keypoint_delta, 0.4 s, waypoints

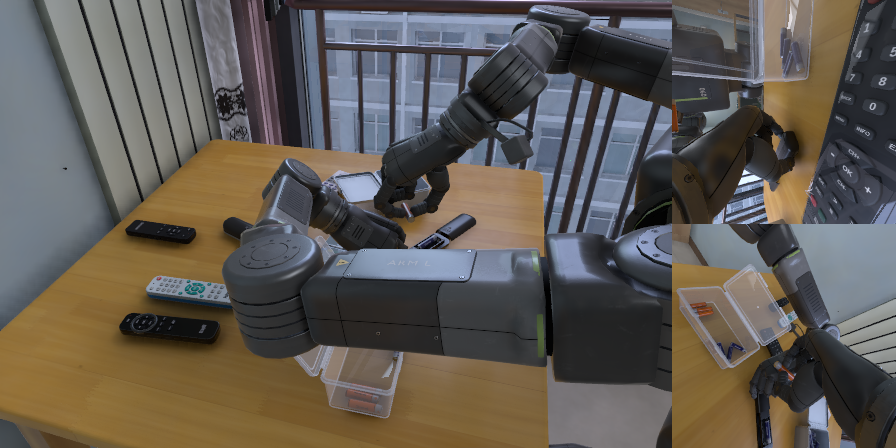R 79 419 606, -7 99 14, -99 -5 -12, 0, tips 18 36 106, 19 56 108, 7 44 65, -10 42 58, -22 41 53. L 69 560 666, 49 76 43, -66 0 75, 17, tips 12 -26 123, 15 -70 125, 6 -45 63, -10 -43 56, -22 -41 51. Base. Camera 573, -3 58 82, 100 5 0

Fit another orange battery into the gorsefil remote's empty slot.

R520523566514501480518502501t500503499i501496498m500500500r500500500l500500500 L500505500509502487489502510t506462484i507539482m500500500r500501500l500500500 B500500500
